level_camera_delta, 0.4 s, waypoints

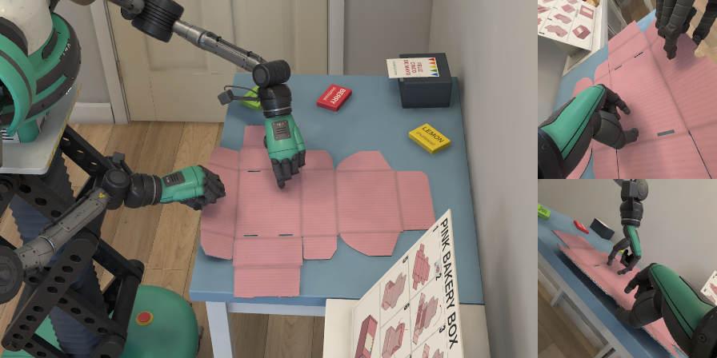R -174 1196 1257, 49 85 19, 80 -52 29, 19, tips 16 23 125, 15 69 125, 6 44 75, -10 40 66, -21 39 60. L -37 1211 1336, 0 100 8, -20 -8 98, 17, tips 15 -24 124, 15 -69 125, 7 -43 74, -10 -40 66, -21 -39 60. Base. Camera 2080, -3 67 74, 100 5 0

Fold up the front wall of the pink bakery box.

R546473499507509540488t499503499i500500500m500499500r500500500l500500500 L495516503504501502504t500500500i501492502m499500499r500500501l501500499 B500500500
